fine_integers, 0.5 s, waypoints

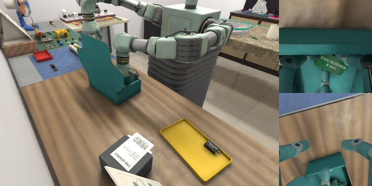R 514 -261 151, 0 0 -100, -74 67 0, 65, tips 0 -40 143, 35 20 143, -35 21 143. L 516 35 24, 7 1 -100, 76 64 6, 35, tips 0 29 146, 19 -11 146, -23 -13 146. Base. Camera 874 622 512, -50 -63 -60, -79 62 1
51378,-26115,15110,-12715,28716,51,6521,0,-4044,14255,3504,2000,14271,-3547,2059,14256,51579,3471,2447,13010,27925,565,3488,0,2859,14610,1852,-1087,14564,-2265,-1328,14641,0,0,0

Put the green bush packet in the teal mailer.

51379,-26102,15108,-12510,28781,60,6503,0,-3991,14216,3543,1979,14269,-3517,2064,14287,51491,3644,2159,13016,27922,559,2079,0,2088,14376,1037,-607,14204,-1261,-624,14218,-1,10,6
